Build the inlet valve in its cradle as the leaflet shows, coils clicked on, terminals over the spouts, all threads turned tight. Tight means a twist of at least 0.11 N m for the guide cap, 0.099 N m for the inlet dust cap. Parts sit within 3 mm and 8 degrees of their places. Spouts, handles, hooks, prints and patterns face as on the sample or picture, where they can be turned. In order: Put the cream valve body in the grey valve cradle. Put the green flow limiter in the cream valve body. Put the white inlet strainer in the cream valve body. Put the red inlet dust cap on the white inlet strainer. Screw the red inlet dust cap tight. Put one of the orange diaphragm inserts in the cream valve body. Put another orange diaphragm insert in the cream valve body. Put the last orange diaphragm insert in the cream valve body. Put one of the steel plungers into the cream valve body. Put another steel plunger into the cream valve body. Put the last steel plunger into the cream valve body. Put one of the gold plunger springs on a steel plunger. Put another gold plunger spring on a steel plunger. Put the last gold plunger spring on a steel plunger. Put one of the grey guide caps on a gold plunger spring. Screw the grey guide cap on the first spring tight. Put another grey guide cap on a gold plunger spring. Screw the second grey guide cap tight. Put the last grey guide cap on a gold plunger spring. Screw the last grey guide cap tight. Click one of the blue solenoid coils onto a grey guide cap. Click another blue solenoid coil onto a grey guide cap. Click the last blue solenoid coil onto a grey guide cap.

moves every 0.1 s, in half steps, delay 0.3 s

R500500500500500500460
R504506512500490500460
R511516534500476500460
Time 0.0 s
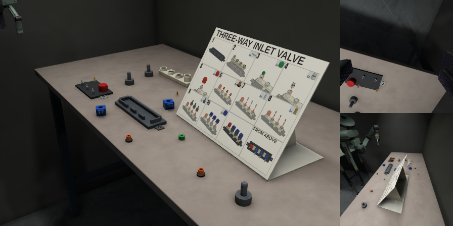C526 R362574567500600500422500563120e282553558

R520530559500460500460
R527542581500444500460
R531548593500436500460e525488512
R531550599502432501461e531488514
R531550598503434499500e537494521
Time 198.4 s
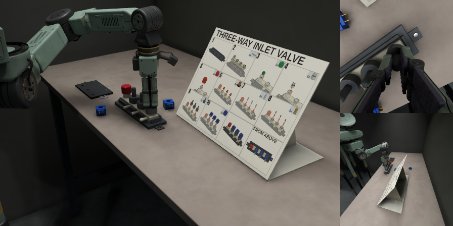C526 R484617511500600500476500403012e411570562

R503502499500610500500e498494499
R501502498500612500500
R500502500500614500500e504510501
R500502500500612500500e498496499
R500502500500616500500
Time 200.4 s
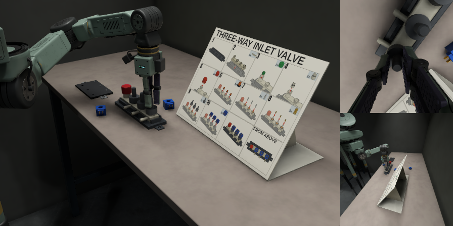C526 R484617511500600500541500591020e413577563

R500500500500386500500e486454492
R502500501500386500500
R502498501500388500500
R502500501500386500500
R499500502500388500500
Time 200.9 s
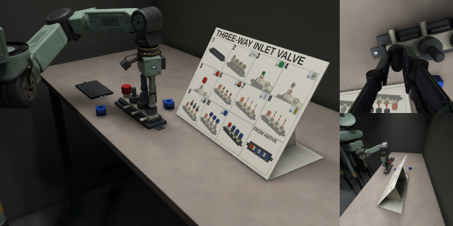C526 R484617511500600500450500586020e410567561

R499500502500388500500e493484495
R500498500500386500500e494490498
R500500500501386498500e499506502
R500500500501388498500e497500501
R500500500498388499500e501508503
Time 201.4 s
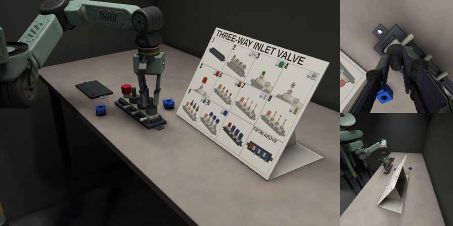C526 R485617511500600500400500499020e408559559

R499500502500386500500e498496499
R499500502500388500500e500502500
R500500500500386500500e499494497
R500500500500386500500e498498499
R498500499500388500500e498496499
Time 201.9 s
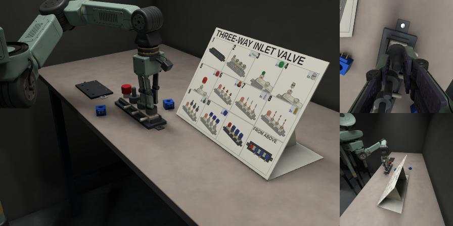C526 R484617512500600500450500414020e408559559

R498500499500388500500e499502502
R498500499500388500500e498498499
R500500500500386500500e500502500
R500500500500394500480e500500500
R500500500500434500500
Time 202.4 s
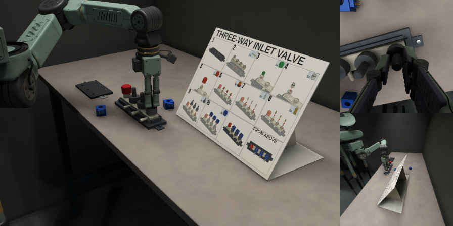C526 R484617511500600500550500413020e408559559

R500500500500474500500
hold
hold
hold
hold
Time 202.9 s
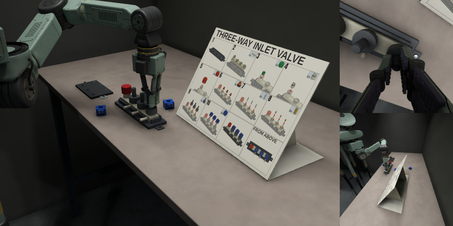C526 R484617511500600500586500449012e408558559

hold
R500500500500508500500
R500500500500546500500
R500502500500588500500e510542512
R500502500500608500500
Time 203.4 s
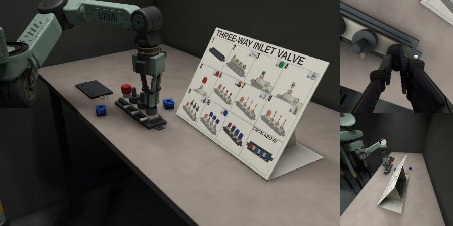C526 R484617511500600500585500447012e408558559

R500502500500614500500
R502502501500614500500
R502502501500612500500e507520505
R503502499500614500500e504506501
R501502498500612500500e502504501
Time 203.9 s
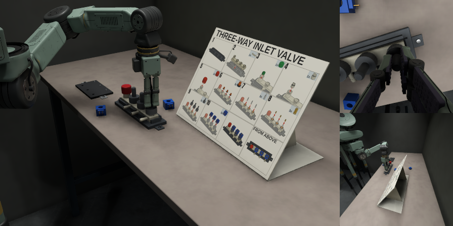C526 R484617511500600500508500400012e411569562

R501502498500612500500e501496498
R501502498500614500500
R501502498500614500500e502504501
R501502498500614500500e500498500
R501502498500612500500e503500499
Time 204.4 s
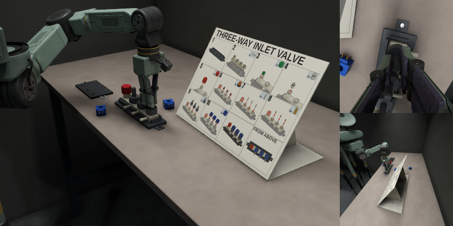C526 R484617511500600500418500443012e411571562

R501502498500614500500e500500500
R501502498500614500500e502506501
R501502498500612500500e498494499
R500502500500612500500e500500500
R500502500500614500500e498496499
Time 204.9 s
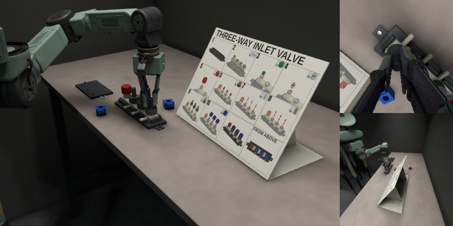C526 R484617511500600500410500543012e411571562

R500502500500616500500e501498498
R500502500500614500500
R498502499500612500500
R498502499500606500510
R500500500500566500508
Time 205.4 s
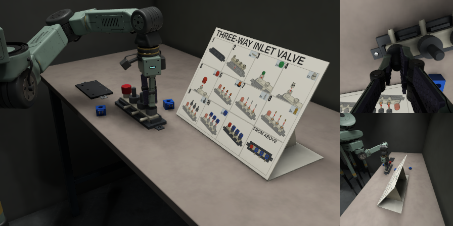C526 R484617511500600500501500600012e412571562

R500500500500524500500
hold
R500500500500500500500
hold
hold
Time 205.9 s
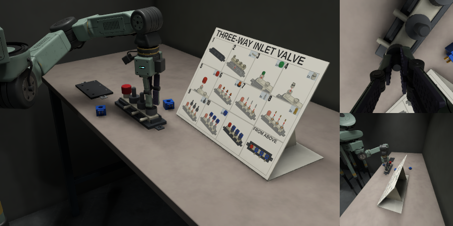C526 R484617511500600500541500591013e413576563

hold
R500500500500450500500
R500500500500402500500
R500500500500384500500
R500500500500382500500e486454492
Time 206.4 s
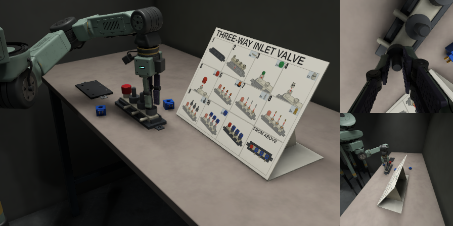C526 R484617511500600500527500596020e413575563

R502500501500378500500
R502498501500376500500
R501500503500378500500
R499500502500382500500e490474494
R499500502501378498500e493486495
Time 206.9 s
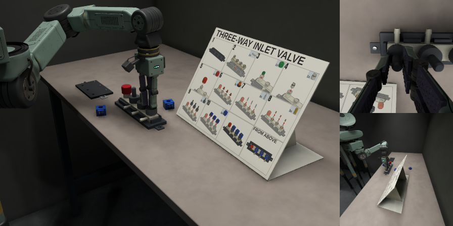C526 R485617511500600500426500568020e410563561

R500500500500382500500e498498499
R500500500498382499500e498496499
R500500500500380500500e497498501
R499500502500378500500e498498499
R500500500500380500500e501510503
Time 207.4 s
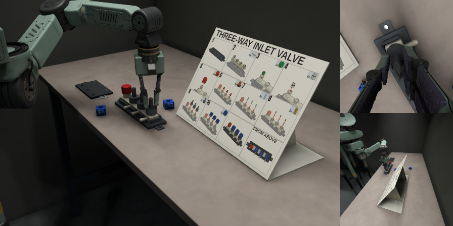C526 R485617511500600500406500466020e408559559

R500500500500378500500e498498499
R498500499500380500500e499502502
R498498499500380500500e496494499
R500500500500380500500e499504502
R499500502500380500500e500502500
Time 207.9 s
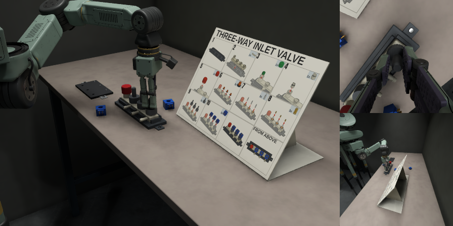C526 R484617511500600500490500400020e408559559

R500500500500380500500e501506503
R498500499500380500500e499494497
R499500497500386500480e502504501
R500500500500426500500
hold
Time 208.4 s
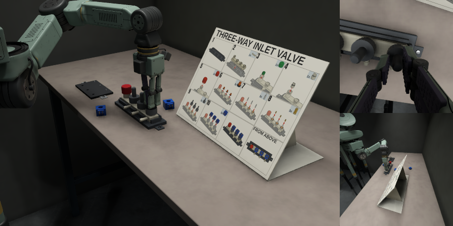C526 R484617511500600500584500446020e408559560

R500500500500496500500
hold
hold
hold
hold
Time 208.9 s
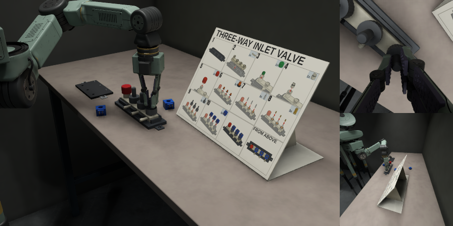C526 R484617511500600500597500476012e408560560

R500500500500508500500
R500500500500548500500e508526507
R500502500500592500500
R500502500500614500500
R500502500500618500500
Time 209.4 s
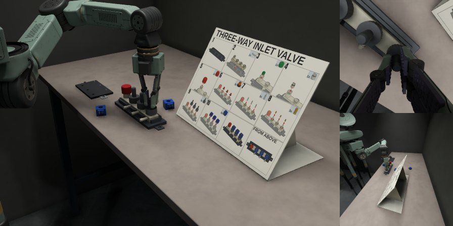C526 R484617511500600500593500463012e408562560

R500502500500618500500
R502502501499618502500e506512502
R502502501499618502500
R500502500500618500500e498496499
R500502500500616500500e500500500
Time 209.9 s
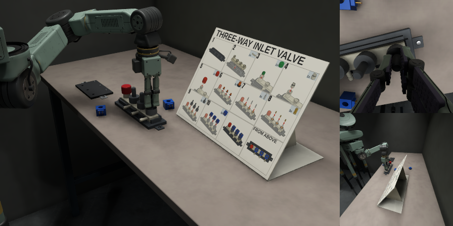C526 R484617511500600500512500401012e411570562

R500502500500616500500e498496499
R501502498500618500500e500498500
R501502498500618500500e502504501
R501502498500618500500e501496498
R500502500500618500500
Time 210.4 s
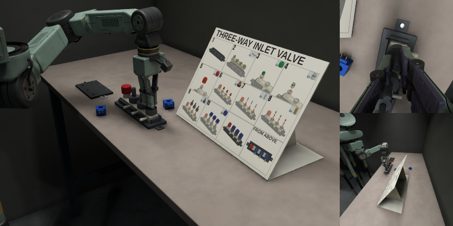C526 R484617511500600500418500442012e411570562

R500502500500618500500e498496499
R501502498500616500500e503498499
R501502498500618500500e502504501
R501502498500616500500e500500500
R500502500500618500500e503502499
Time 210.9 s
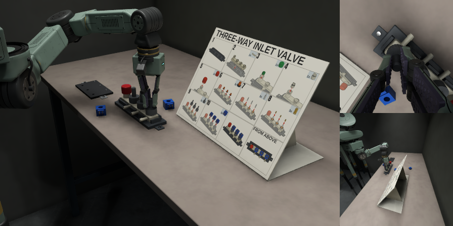C526 R484617511500600500411500546012e411571562

R500502500500616500500e498494499
R500502500500600500500
R500502500500578500500
R500500500500544500500
hold
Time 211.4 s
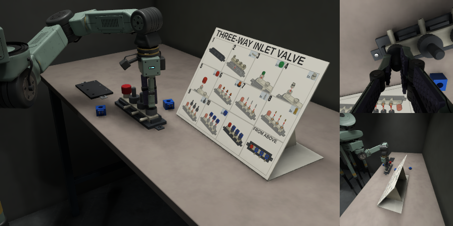C526 R484617511500600500492500600012e411571562

R501500498502504501500
hold
hold
hold
R500500500500500500510
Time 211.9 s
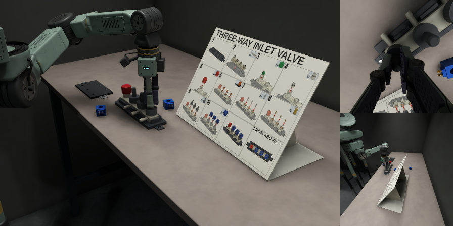C526 R484617511500600500511500599012e412573562

R500500500500500500508
hold
hold
R500484500
R500452500
R489436506500486500527
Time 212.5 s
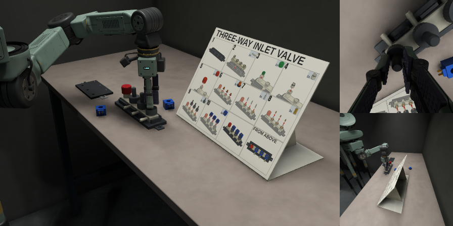C526 R484617511500600500512500599020e412573562

R466442515500460500500e456456496
R446464524500434500500e428458498
R434490528500420500500e410470500
R431510529500414500500e402480499
R428518530500412500500e400482492
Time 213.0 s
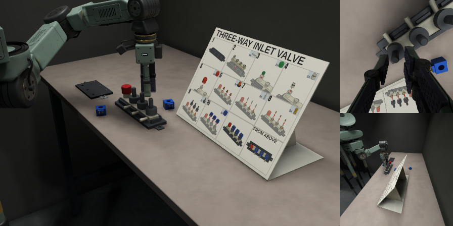C526 R480605513500600500492500600031e404564561

R430524531500412500500e402486486
R428528530499410502500e398488482
R428534530499412502500e400488475
R430538531500412500500e401492469
R433544530500416500500e406496466
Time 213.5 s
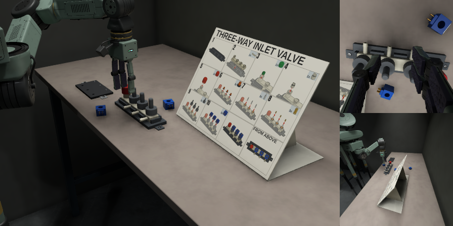C526 R459610522500600500418500557047e377559559

R439546526500424500500e419498465
R452542520499442502500
R474532512499468502500
R490520505500484500500
hold
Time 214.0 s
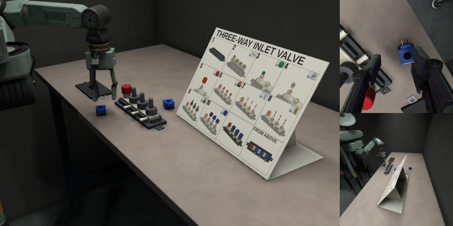C526 R443620528500600500400500493047e354559550

R497502501
hold
R500500500
R503506499
R502516501
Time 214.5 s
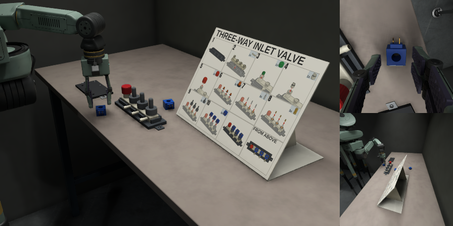C526 R441624530500600500402500482047e352559549

R500524500
R500526500
R500522500
R500514500
R500506500500500500474
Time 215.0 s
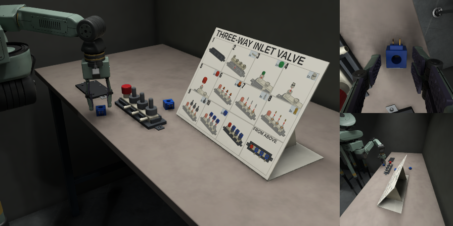C526 R441628530500600500402500482047e353561550

hold
hold
hold
hold
hold
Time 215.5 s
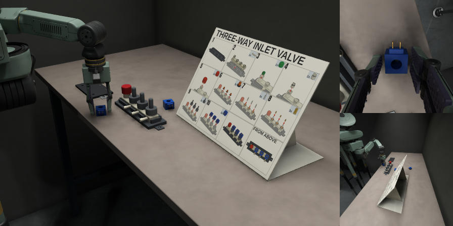C526 R441630530500600500402500482036e353562551

hold
hold
R500494500
R500482500
R502468501500504500500
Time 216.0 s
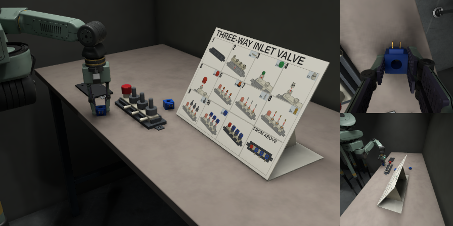C526 R441630530500600500402500482031e353562551

R508454501500510500500
R522440504500526500500
R540428507499546502500
R554426510499562502500
R564428512500576500500e577496529
